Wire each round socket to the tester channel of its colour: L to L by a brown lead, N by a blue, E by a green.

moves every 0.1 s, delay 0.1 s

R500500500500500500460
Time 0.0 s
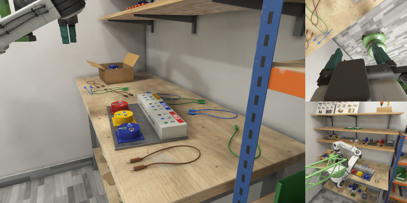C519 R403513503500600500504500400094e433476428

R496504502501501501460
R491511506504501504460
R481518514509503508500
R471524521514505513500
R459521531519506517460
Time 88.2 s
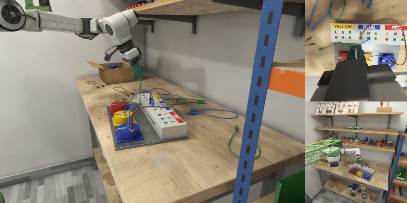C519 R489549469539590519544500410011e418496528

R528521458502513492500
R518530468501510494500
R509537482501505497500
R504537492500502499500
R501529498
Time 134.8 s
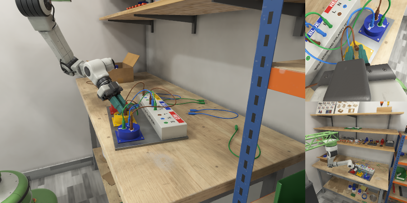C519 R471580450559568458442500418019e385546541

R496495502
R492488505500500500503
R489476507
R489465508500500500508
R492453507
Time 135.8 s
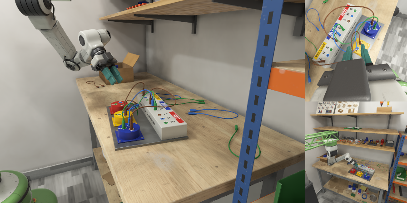C519 R463551462553575461441499419029e388541547

R482508562513503517500
R481512565514503518500
R481514566514504518500
R480514567514504518500
R480513568515503518500
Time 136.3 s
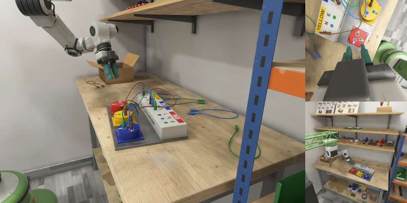C519 R453556495524595480436500423029e384523564

R480513567515503517500
R481513567515503517500
R481512567515503517500
R481511567515503516500
R481510567515503516500
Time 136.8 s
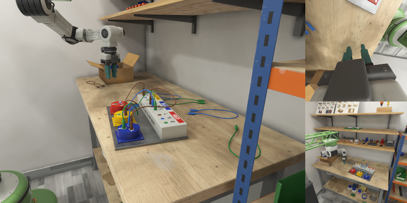C519 R442562531493600506432499427029e379505574

R483510567516503516500e507460513
R484509566516504515500e513461510
R485508567516504515500e512472506
R485508566516503515500e512482503
R487508561515503513500e514487501
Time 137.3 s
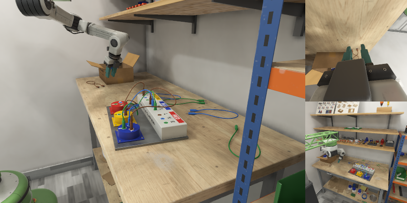C519 R433567567467588534427499431029e381488579

R489507553514503511500e513493500
R493505539510502509500e508502499
R496503525507502506500e504505499
R498501511
hold
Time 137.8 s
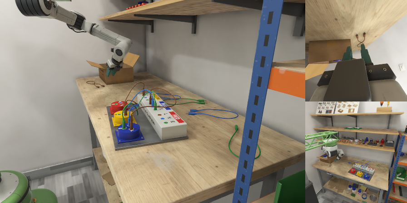C519 R429570589455573551425499434029e386485579

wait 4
R500501499
hold
hold
hold
R493506507
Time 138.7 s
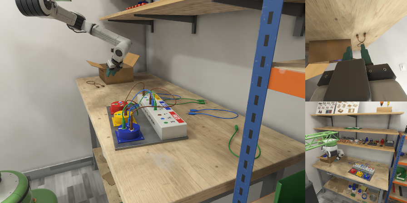C519 R429571589455573551425500434029e386486579

R485514515
R478522522
R475527525
R474529526
R476528523
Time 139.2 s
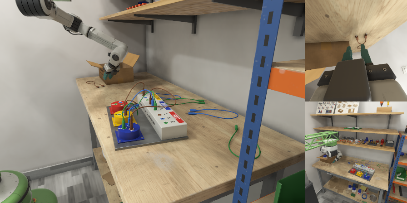C519 R420579597455573551425499434029e380489579

R482525518
R487521513
R493516507
R496510504500500500471
R498505502
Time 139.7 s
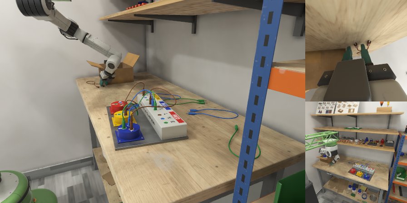C519 R412592606455573551425499434029e375495577

R499502500
hold
hold
hold
R499501499
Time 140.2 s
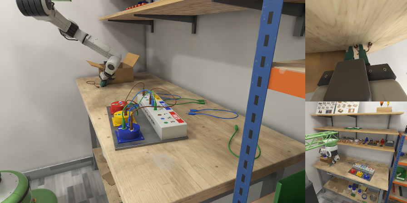C519 R412593607455573551425500434015e375496577

hold
hold
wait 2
R500498497
R501494492
R504491484e504493502
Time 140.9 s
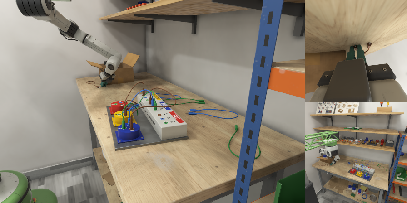C519 R411593606455573551425499434011e375496577

R508491474
R511493462
R513496455
R514498451
R515500450
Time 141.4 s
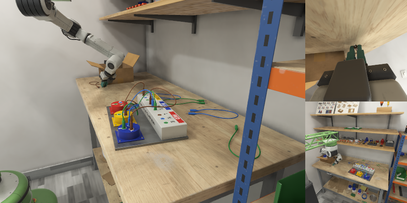C519 R417589588455573551425500434011e378496577

R514500449
R514500450
R514501453e528513491
R512503458e533506492
R509505468e527505492
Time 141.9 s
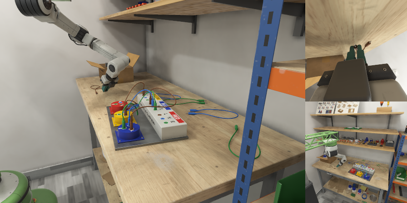C519 R424590562455573551425500434011e390504573

R506506478e516508493
R503506489
R501506496500500500519
hold
hold
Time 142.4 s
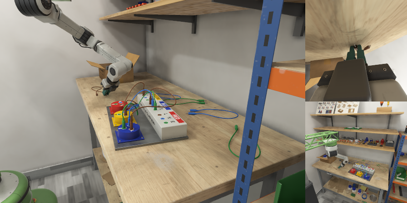C519 R427593554455573551425499434011e399507570

hold
hold
hold
hold
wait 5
R499495500e502494502
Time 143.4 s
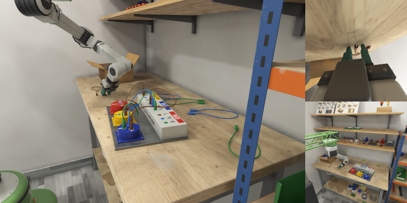C519 R427593554455573551425499434030e399507570

R499490500e505488504
R500485500e508482505
R501483500e505483505
R500484500e504485504
R499488500e505487503
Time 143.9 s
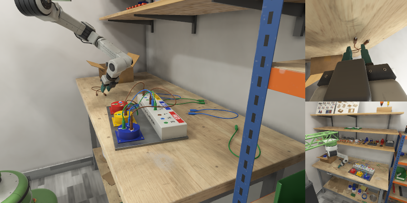C519 R427586554455573551425500434030e401501572

R500493500
hold
hold
hold
B496499500
B483498500
